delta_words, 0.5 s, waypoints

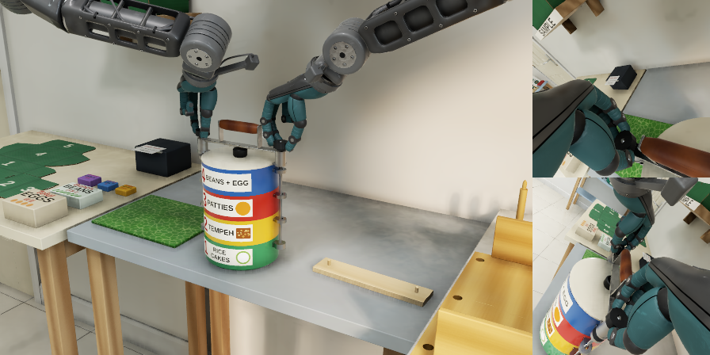R 30 283 1019, -9 99 9, -72 -13 68, 20, tips 15 30 123, 24 66 125, 6 64 124, -10 40 62. L -125 283 1105, -4 99 12, 31 13 -94, 20, tips 15 -31 124, 23 -66 125, 6 -65 125, -10 -41 63. Base. Camera 1294, 0 33 95, 100 0 0

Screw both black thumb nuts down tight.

R left 3 cw 42 close 16t503528489i498486496m500487495r500501495 L away 2 cw 42 close 15t501484495i499510497m500509497r500500495 B500500500
